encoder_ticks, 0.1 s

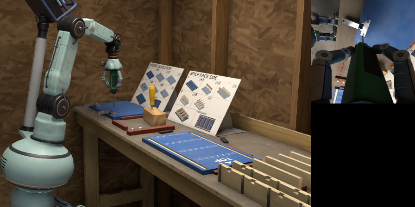R joints -33 1 98 -7 72 45, 355 208 185, 1 0 -100, 98 -19 1, 40, tips 0 -26 144, 26 14 146, -25 14 146. Torso joints 162. Base. Camera -548 -1992 548, 46 87 -19, 88 -47 0
1678,2054,3166,1971,2862,2559,40,0,-26,144,26,14,146,-25,14,146,162,0,0,2048

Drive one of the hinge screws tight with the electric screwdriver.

1681,2053,3183,1968,2839,2559,25,0,-2,132,-10,-4,122,12,-4,122,162,0,0,2048
